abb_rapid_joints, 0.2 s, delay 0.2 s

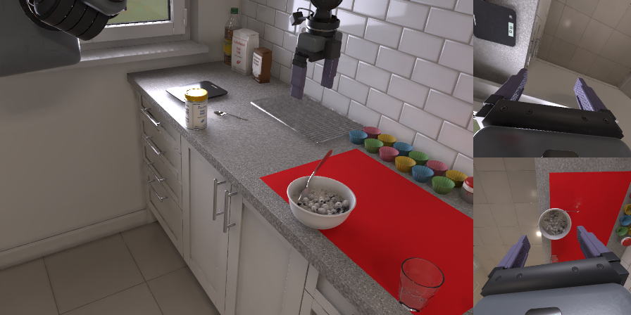R joints -33 131 21 98 -64 30 -145, 479 -448 1251, 2 2 -100, 100 0 2, 94. L joints -15 129 13 118 -64 30 -135, 406 406 1277, 3 -3 -100, -100 0 -3, 94. Torso joints 671. Base. Camera -242 -997 1581, 58 64 -51, 76 -65 5
T_ROB_R: MoveAbsJ [-32.7,130.7,21.0,98.5,-64.0,30.4,-145.0], vmax, fine, tool0;
T_ROB_R: g_MoveTo 94.0;
T_ROB_L: MoveAbsJ [-15.1,128.9,13.4,117.7,-63.5,30.0,-134.6], vmax, fine, tool0;
T_ROB_L: g_MoveTo 94.0;
Set_torso [671.1];
Set_base [0.0,0.0,0.0];

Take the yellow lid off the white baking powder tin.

T_ROB_R: MoveAbsJ [-32.7,130.6,21.0,98.5,-64.0,30.4,-145.0], vmax, fine, tool0;
T_ROB_L: MoveAbsJ [-15.2,129.0,13.4,117.6,-63.6,30.1,-134.7], vmax, fine, tool0;
Set_base [34.9,3.5,12.9];
